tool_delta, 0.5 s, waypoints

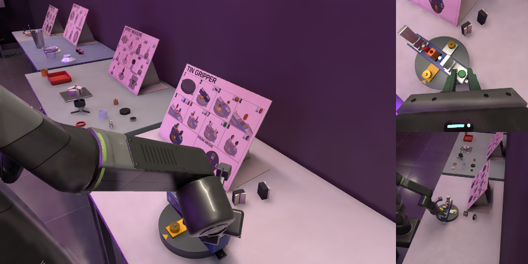R 46 516 456, 15 81 57, 97 0 -26, 24. Base. Camera 613, 0 51 86, 100 0 0

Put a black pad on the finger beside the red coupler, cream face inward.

R538544491504492489500 B500500500
